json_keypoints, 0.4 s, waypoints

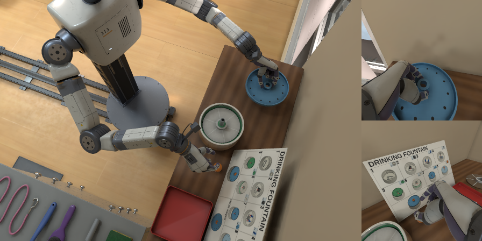R 725 -91 172, 32 59 -75, 88 -47 0, 19, tips 16 23 124, 15 70 126, 6 43 74, -10 40 66, -22 39 60. L 672 341 86, 48 -41 -78, -65 -76 0, 18, tips 15 -24 124, 15 -69 125, 7 -45 63, -10 -42 56, -22 -42 51. Base. Camera 800 -304 1177, -26 22 -94, 73 69 -4
{"right": {"points": [686.7, -161.3, 261.7, 707.5, -82.0, 172.0, 741.5, -100.2, 172.1], "thumb": [15.6, 23.2, 124.2], "index": [15.2, 70.3, 125.5], "middle": [6.1, 43.4, 73.8], "ring": [-9.9, 40.3, 65.8], "little": [-21.5, 39.3, 59.9]}, "left": {"points": [614.7, 390.2, 178.9, 659.5, 326.5, 85.6, 684.4, 355.3, 85.7], "thumb": [15.1, -23.9, 124.1], "index": [15.3, -69.0, 125.3], "middle": [6.5, -45.0, 62.7], "ring": [-10.1, -42.4, 56.3], "little": [-21.8, -41.6, 51.1]}, "base": [0.0, 0.0, 0.000]}

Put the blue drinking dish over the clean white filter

{"right": {"points": [686.7, -161.4, 261.7, 707.5, -82.1, 172.0, 741.4, -100.2, 172.1], "thumb": [15.8, 22.5, 124.3], "index": [15.0, 70.0, 125.5], "middle": [6.1, 43.4, 73.9], "ring": [-9.9, 40.4, 65.2], "little": [-20.9, 39.0, 59.2]}, "left": {"points": [605.4, 270.9, 243.5, 650.2, 208.4, 150.6, 666.8, 224.7, 150.5], "thumb": [16.9, -40.3, 120.3], "index": [17.3, -53.7, 121.3], "middle": [6.6, -44.7, 63.3], "ring": [-10.3, -42.8, 55.9], "little": [-21.4, -41.4, 51.2]}, "base": [-0.1, 0.0, 0.000]}
